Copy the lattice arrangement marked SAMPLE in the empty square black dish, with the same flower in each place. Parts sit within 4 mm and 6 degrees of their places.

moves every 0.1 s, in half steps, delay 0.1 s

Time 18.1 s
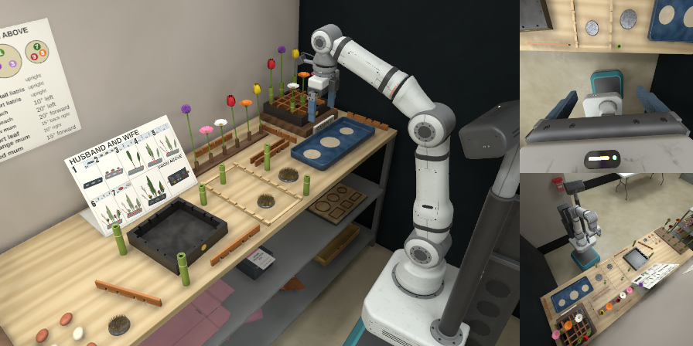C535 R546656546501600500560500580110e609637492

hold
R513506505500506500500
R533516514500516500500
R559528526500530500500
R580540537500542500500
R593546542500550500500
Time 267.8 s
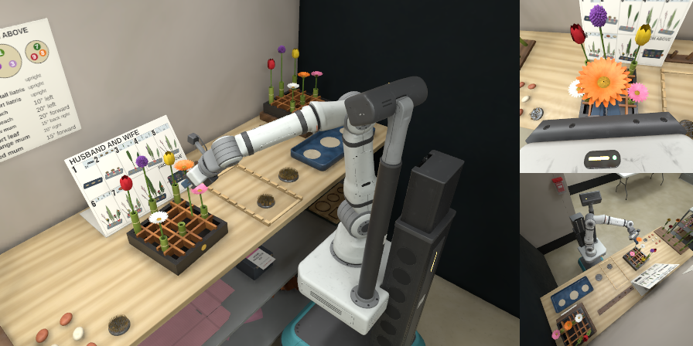C535 R435696505437570535548500588004e561636509

R479524505
hold
hold
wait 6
R485506505504500501500
R471514509506500500500
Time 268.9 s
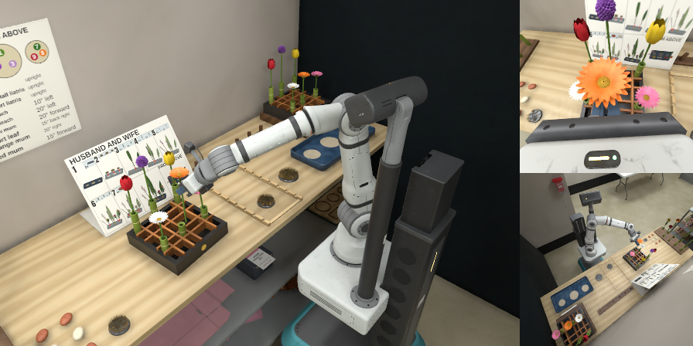C535 R433698506436569534547500588004e558637509

R474524508506500500500
R488526504
R497526501
R498526499
R500518500
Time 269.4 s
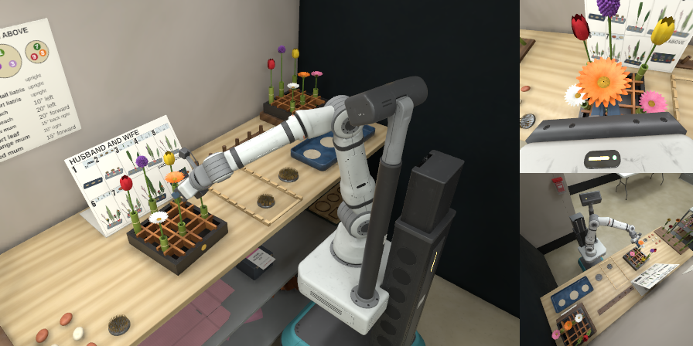C535 R429705507436568536547497588004e553638508

hold
hold
hold
R499520502498500499509
R499544502
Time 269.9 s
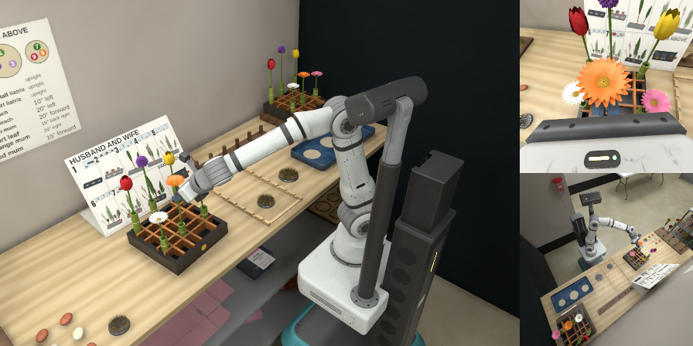C535 R429707507436568536547498588004e553638508

R499562504497500501500
R499564504496500501509
R501556503496498501509
R499544502496498499500
R500526500498500499509
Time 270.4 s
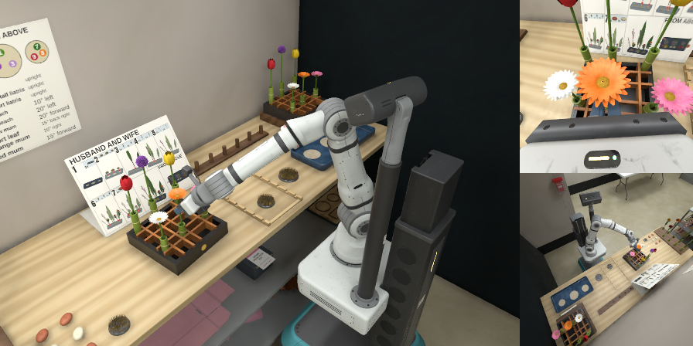C535 R429722508436569533547501588005e549639507

R499516502500500500521
R500506500500500500500
hold
hold
hold
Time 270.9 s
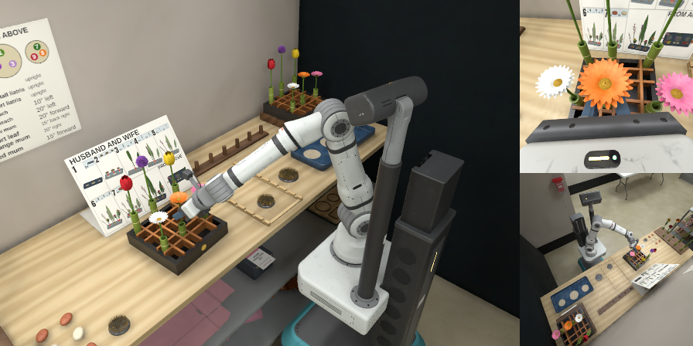C535 R429723508436569534547501588026e548640507

hold
hold
hold
hold
hold
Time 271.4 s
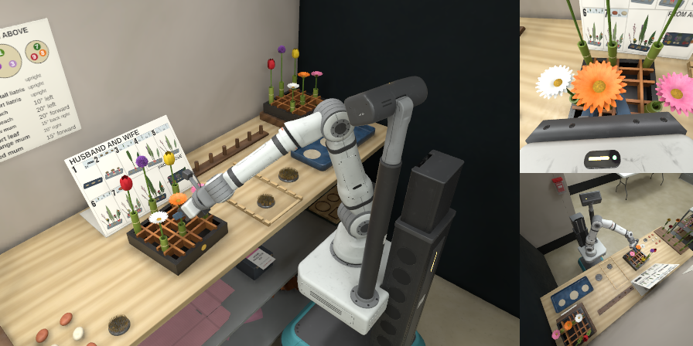C535 R429723508436569534547501588026e548640507

R523500489
R545500476
R565494468
R570490466500500500534
R579472471
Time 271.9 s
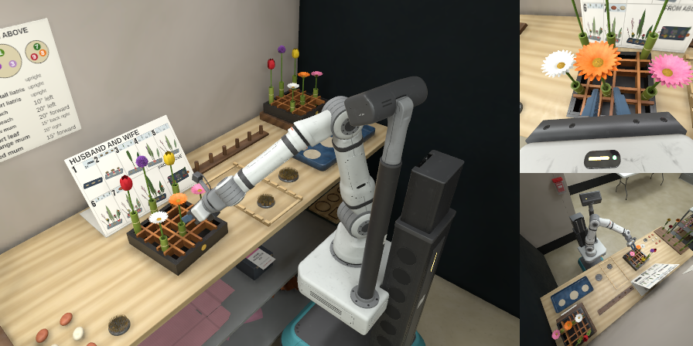C535 R440722503436569534547501588026e557637507

R585454476
R587436483
R584432486
R567444490
R545462493
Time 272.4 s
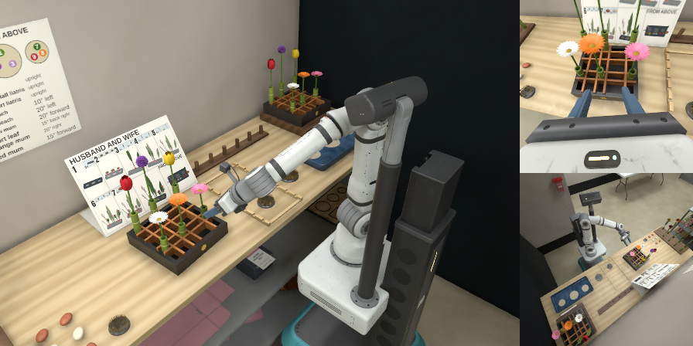C535 R461708498435569533547501588060e578635515

R520482497
hold
hold
R500500500
hold
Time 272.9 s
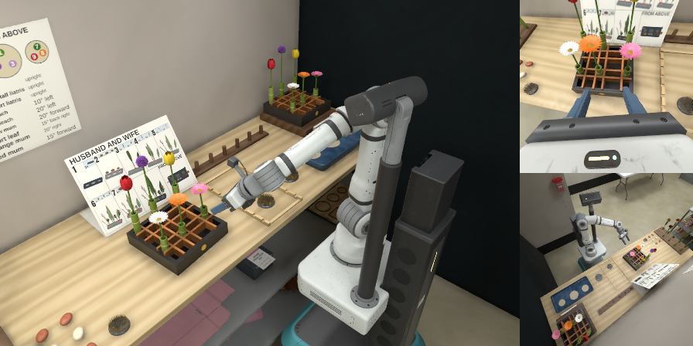C535 R464706497436569534547501588060e581635516

hold
hold
hold
hold
hold
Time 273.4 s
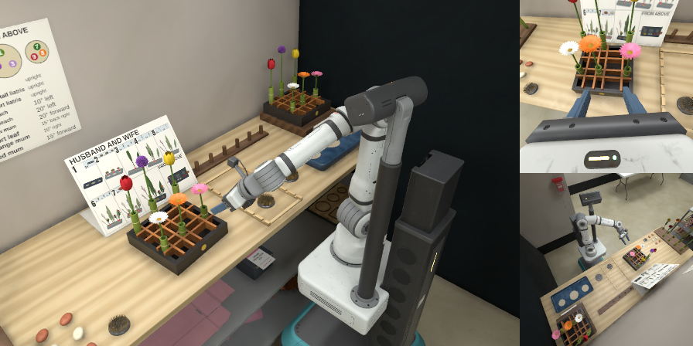C535 R464706497436569534547501588060e581635516

hold
hold
hold
hold
hold
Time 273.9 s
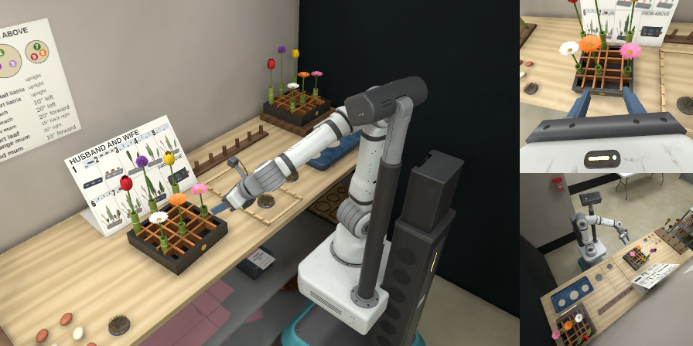C535 R464706497436569534547501588060e581635516

done
